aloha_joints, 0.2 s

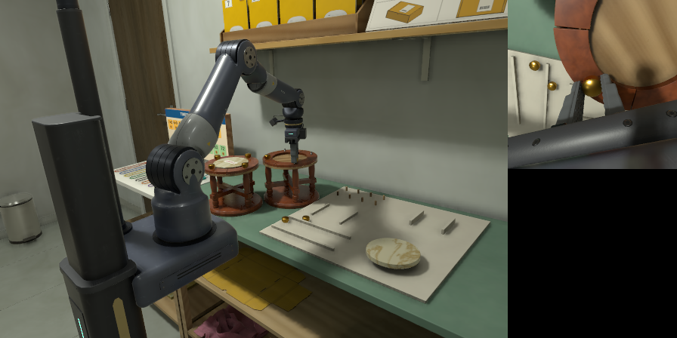R joints -10 53 59 0 68 -110, 624 97 197, 0 0 -100, 87 49 0, 25. Torso joints 574. Base. Camera -372 -746 583, 65 70 -31, 72 -69 -7
[-0.169, 0.917, 1.037, -0.001, 1.190, -1.917, 0.23, 0.574, 0.000, 0.000, 0.000]

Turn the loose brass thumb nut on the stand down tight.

[-0.170, 0.918, 1.034, 0.000, 1.193, -1.393, 0.00, 0.574, 0.000, 0.000, 0.000]
